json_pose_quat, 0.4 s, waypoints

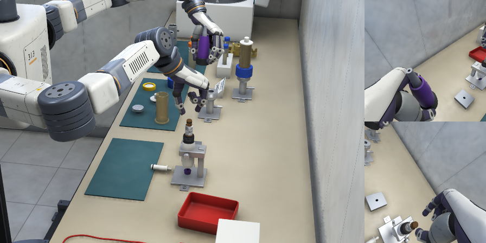R 552 -46 214, 0 0 -100, 86 50 0, 15, tips 15 26 124, 15 68 125, 6 44 74, -10 40 66, -22 39 59. L 550 251 236, -13 -39 -91, -95 32 -1, 31, tips 15 -23 124, 24 -69 125, 6 -70 125, -10 -42 56, -22 -41 51. Camera 713 -1379 897, -12 87 -47, 99 15 2
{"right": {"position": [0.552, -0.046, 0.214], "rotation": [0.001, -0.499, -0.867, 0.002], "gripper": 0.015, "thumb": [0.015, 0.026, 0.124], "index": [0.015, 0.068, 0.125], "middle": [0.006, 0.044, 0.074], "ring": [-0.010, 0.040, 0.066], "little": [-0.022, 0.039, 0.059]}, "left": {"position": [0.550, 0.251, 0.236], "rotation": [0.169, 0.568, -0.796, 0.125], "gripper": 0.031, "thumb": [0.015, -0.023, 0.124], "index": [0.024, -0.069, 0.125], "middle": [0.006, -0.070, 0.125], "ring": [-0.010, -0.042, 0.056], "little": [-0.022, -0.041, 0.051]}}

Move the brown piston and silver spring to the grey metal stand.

{"right": {"position": [0.551, -0.046, 0.178], "rotation": [0.001, -0.499, -0.867, 0.001], "ring": [-0.010, 0.040, 0.067], "little": [-0.021, 0.039, 0.059]}, "left": {"position": [0.550, 0.255, 0.236], "rotation": [0.170, 0.561, -0.801, 0.123], "gripper": 0.016, "thumb": [0.018, -0.056, 0.113], "index": [0.022, -0.053, 0.120], "middle": [0.006, -0.053, 0.119], "ring": [-0.011, -0.042, 0.056], "little": [-0.021, -0.041, 0.051]}}
